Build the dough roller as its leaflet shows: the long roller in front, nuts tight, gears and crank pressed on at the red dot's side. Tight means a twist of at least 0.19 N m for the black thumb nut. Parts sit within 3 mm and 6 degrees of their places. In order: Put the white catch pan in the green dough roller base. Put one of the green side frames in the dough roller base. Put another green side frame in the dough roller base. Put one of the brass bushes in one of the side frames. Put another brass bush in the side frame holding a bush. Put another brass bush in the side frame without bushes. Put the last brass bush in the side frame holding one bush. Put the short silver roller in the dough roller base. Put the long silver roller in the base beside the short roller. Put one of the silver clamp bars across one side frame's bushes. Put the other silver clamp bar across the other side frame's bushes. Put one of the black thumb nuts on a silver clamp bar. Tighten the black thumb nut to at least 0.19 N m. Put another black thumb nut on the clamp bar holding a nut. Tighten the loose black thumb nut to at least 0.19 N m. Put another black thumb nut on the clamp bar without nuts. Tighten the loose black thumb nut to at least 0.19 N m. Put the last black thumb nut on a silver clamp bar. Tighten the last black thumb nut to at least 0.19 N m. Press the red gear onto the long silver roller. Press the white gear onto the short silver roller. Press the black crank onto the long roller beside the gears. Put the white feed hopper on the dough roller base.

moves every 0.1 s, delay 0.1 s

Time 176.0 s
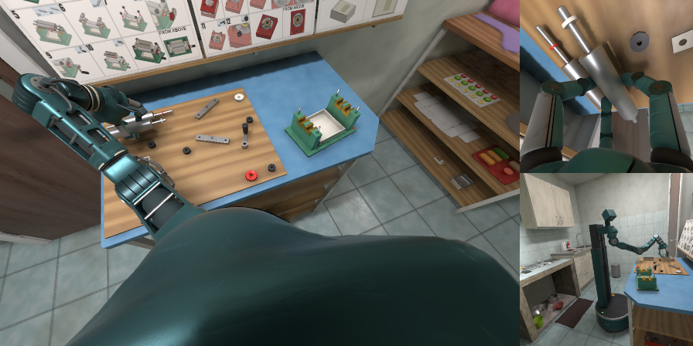C562 R395617358490596527436515424038t500475650i529517653m480512650e434597294

R501499500
hold
hold
hold
R506496500
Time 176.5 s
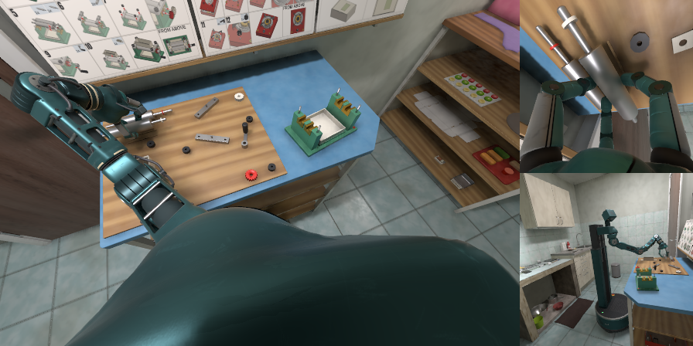C562 R395616359490596527436515424038t500475650i529517653m480512650e434597294

R514492500501500501500
R528486502502499501500
R538483502502499501500
R539482503502499501500
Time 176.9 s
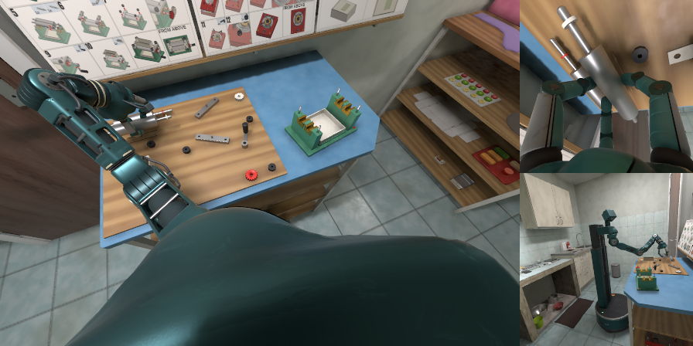C562 R403613359488595529437516424037t500475650i529517653m480512650e437600294

R536483502502499501500
R538482502503499501500
R542480502503499501500m510494495
R546480503503499501500
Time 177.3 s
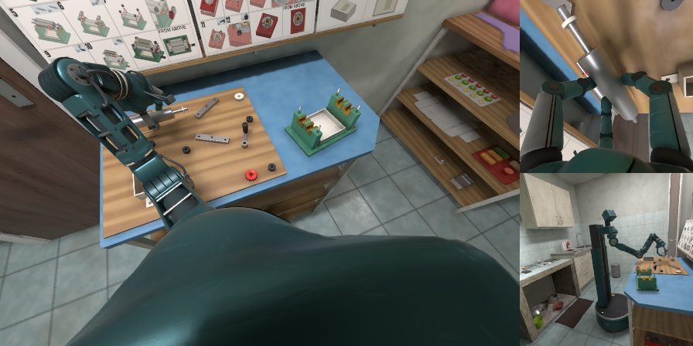C562 R418606360486593533437517424037t500476650i529517653m480512650e444605297

R546480503503498502500
R542483503503499501500
R536486503503499501500
R533488503503499500500
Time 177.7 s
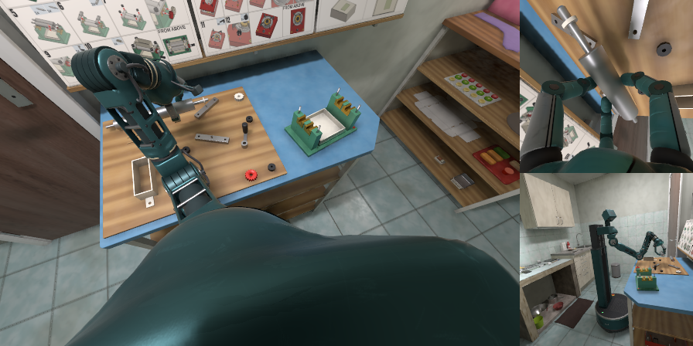C562 R436599362483592537439519424037t500476650i529517653m480512650e451608302

R534488503504499500500
R538486504505499500500
R542486505506499500500
R546486506506499500500
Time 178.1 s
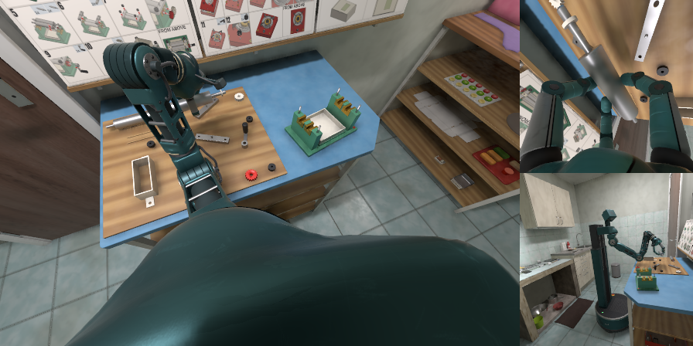C562 R450594363482589542440524424037t500476650i529517653m480511650e459609306

R547486506506499500500
R542488506506499500500
R538490505505499500500
R542491505505499501500
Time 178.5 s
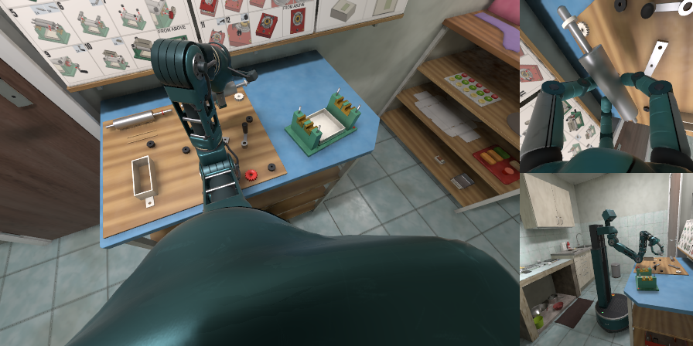C562 R468589366481585549441530425037t500476650i529517653m480511649e471610311

R549489505505498502500
R548490505504497502500
R543492503503497503500
R539493501502498503500
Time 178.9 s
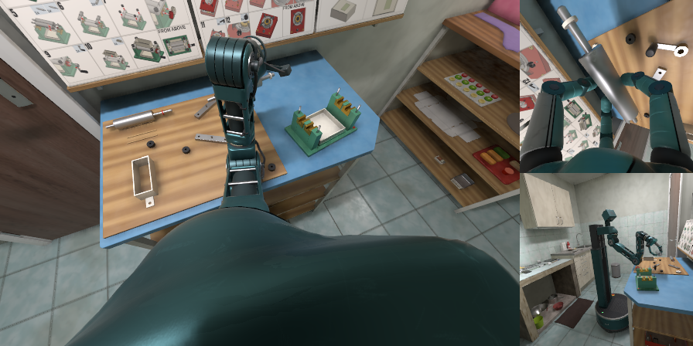C562 R487585368478581553443533425037t500476650i529517653m480511649e488610315

R539492500501498503500
R537492499501498503500
R537494499500499502500
R542496497498499502500
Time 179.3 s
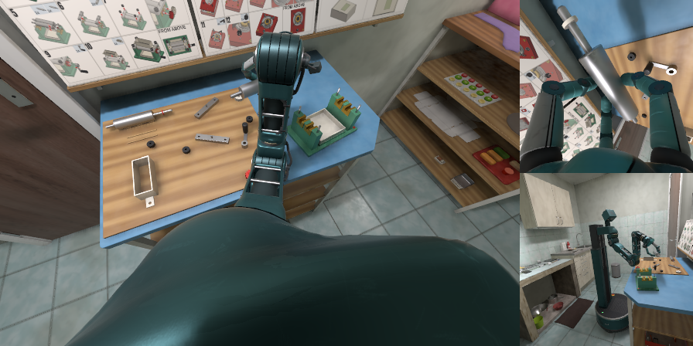C562 R504583369472580554444532424037t500476650i529517653m480511649e508608315

R548499497498500502500
R547502498499500502500
R542506500501499502500
R540508502503499501500
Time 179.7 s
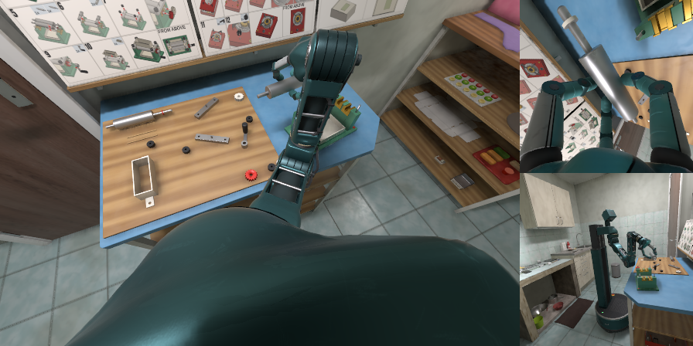C562 R520583368470580552443529423037t500476650i529517653m480511649e520607312

R542510502504499501500
R547514502504499501500
R551520503504499502500
R547525503503499502500
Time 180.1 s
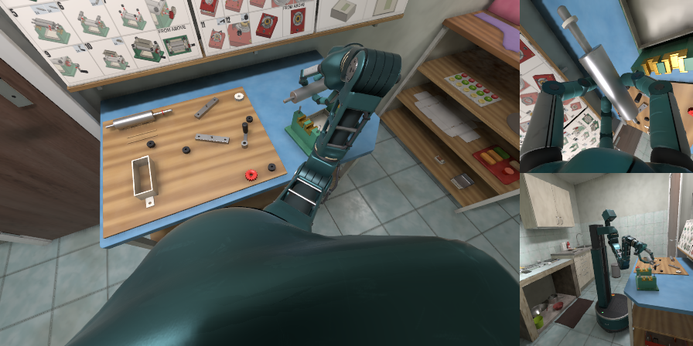C562 R539589369468577555444532423037t500476650i529517653m481511649e532610303

R537528502503499501500
R520524500
R506518499501500500500
R499508499
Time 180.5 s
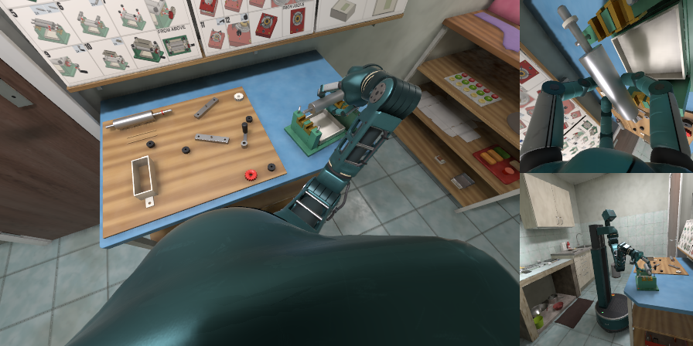C562 R551599370465574557445533424036t500476650i529517653m481511649e536615295

hold
R500499500
hold
hold
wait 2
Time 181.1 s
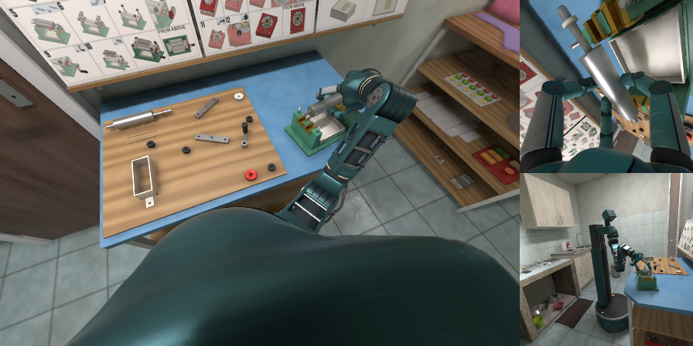C562 R551601370465574557445533424036t500476650i529517653m481511649e536617293

hold
R499500500500501500500
R498502501500502500500
R498504501
R498504500
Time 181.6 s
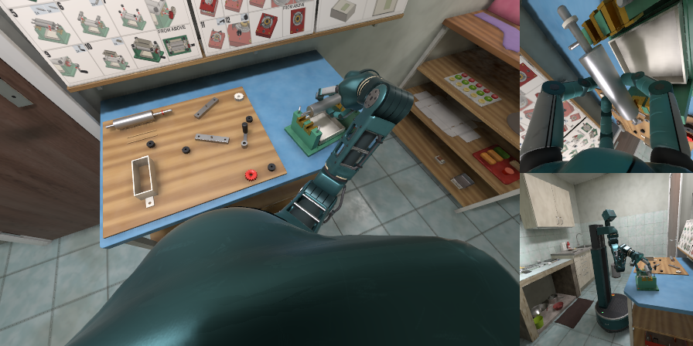C562 R551602371466574558444533425036t500476650i529517653m481511649e535618293

R499503499
R500502499
R500501499
R500502499
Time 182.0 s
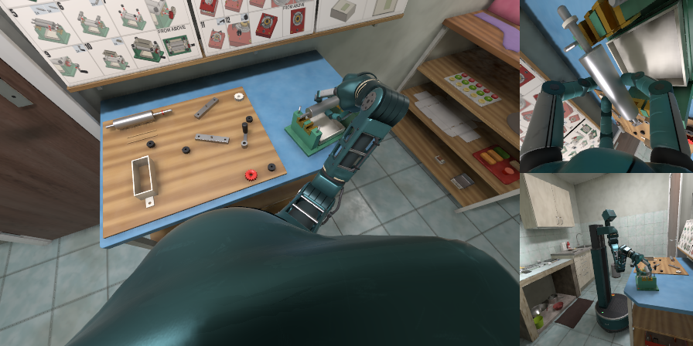C562 R551604371466574558443533425036t500476650i529517653m481511649e534619293

hold
hold
hold
R500502500
R500505500
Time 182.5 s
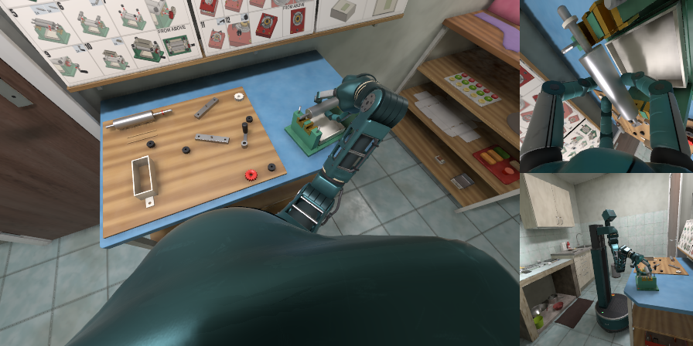C562 R551605371466574558443533425036t500476650i529517653m481511649e533619292

R500508499
R500508499
R500507499
R500505499
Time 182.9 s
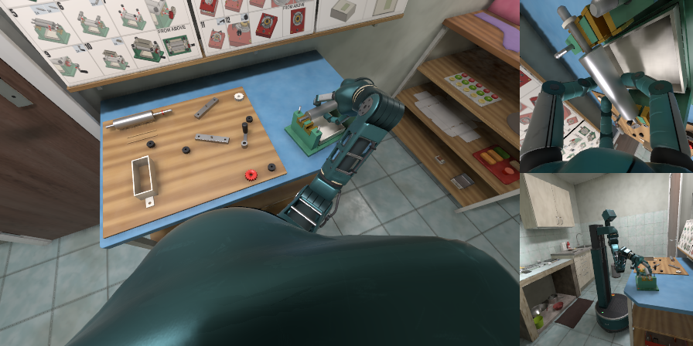C562 R551608371466574558444533425036t500476650i529517653m481511649e532621291

hold
hold
hold
R500500500t500503498i482490492m507496497
Rt500497501i490494496m499500500
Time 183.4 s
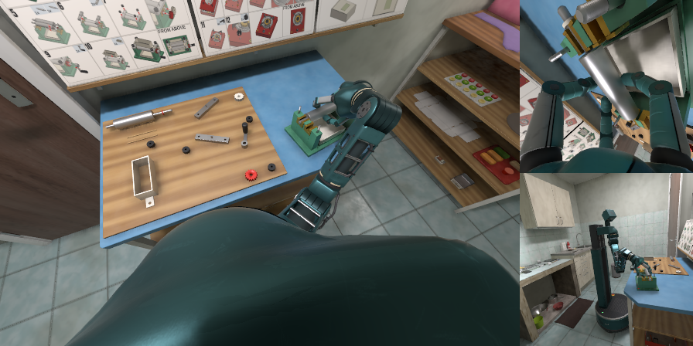C562 R551610371466574558443533425036t500476650i529517653m481511649e532622290

Rt500489503i500500499m490506503
Rt500487503i503502500m487507503
Rt500488502i503502500m487507503
Rt500495501i503502500m493504501
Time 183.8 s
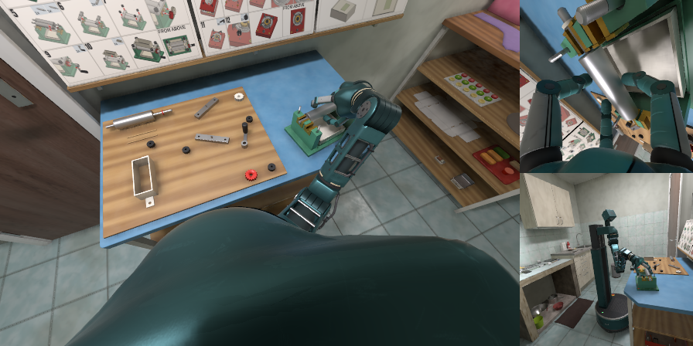C562 R551610371466574558443533425053t500465652i531518653m471517652e532622290

Rt500499500i501501500m498501500
hold
R501498498
R503493495
R504487492t500498500i502501500m498501500
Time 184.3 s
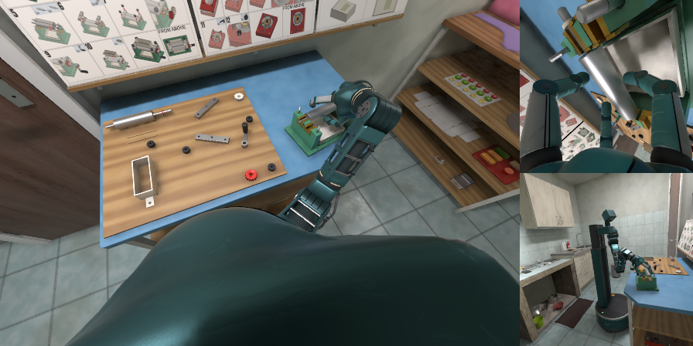C562 R551609371466574558443533425059t500462653i533519653m467519652e532622290

R505481491
R504477493
R502475497
R500476499
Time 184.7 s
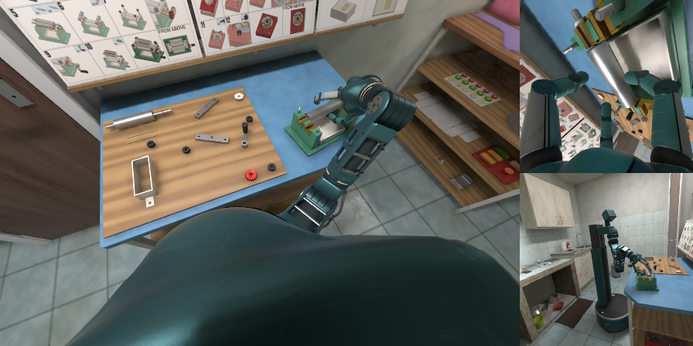C562 R553602367466574558443534425062t500461653i534520653m466520652e536619292

R499476500
R500478500
R500480500
R500487500
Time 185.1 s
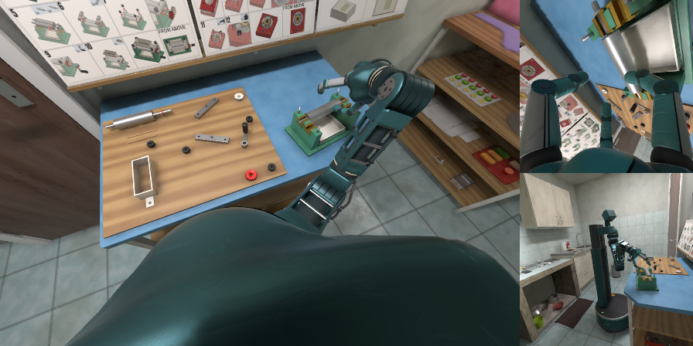C562 R553593367467574558443534425063t500461653i534520653m466520652e539612295

R500494500
hold
hold
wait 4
B500500505
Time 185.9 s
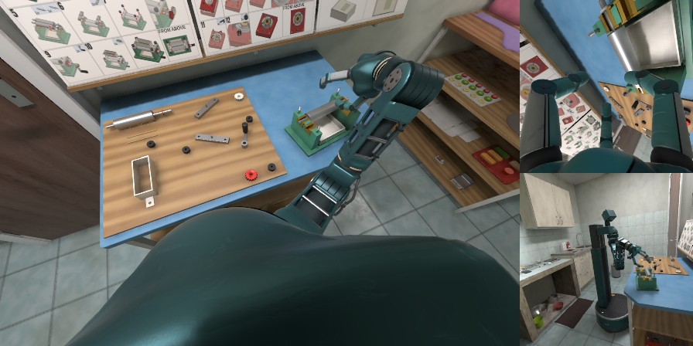C562 R553589367466574558443533425063t500461653i534520653m465520652e541610297

B500500518
R499500501 B500500537
R498500501 B500500553
R497500501 B500500562
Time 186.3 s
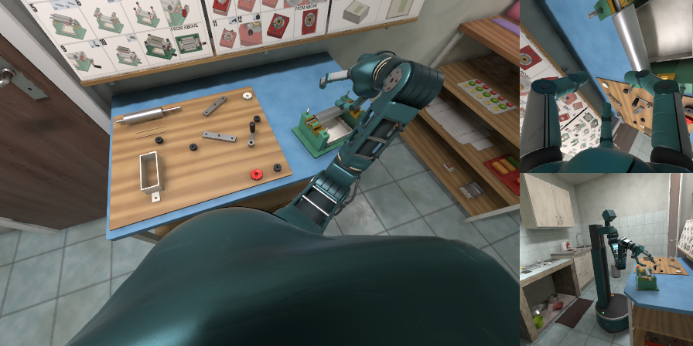C562 R553589367466574558443533425063t500461653i534520653m465520652e542610296

B500500563
B500500555
B500500541
B500500521
